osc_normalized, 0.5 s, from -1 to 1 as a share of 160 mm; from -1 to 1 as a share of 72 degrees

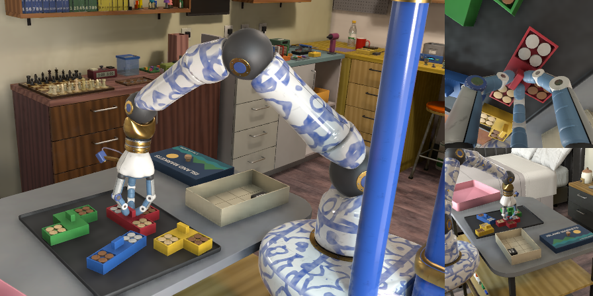R 507 241 905, 0 13 -99, -3 -99 -13, 13, tips 0 -15 146, 12 8 146, -12 8 146. Base. Camera -387 919 1468, 63 -70 -34, -73 -68 5

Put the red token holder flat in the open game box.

[-0.005, -0.009, 0.187, -0.007, 0.002, 0.007, 1.00, 0.000, 0.024, -0.016, -0.017, -0.028, -0.017, 0.026, -0.020, -0.018, 0.000, 0.000, 0.000]
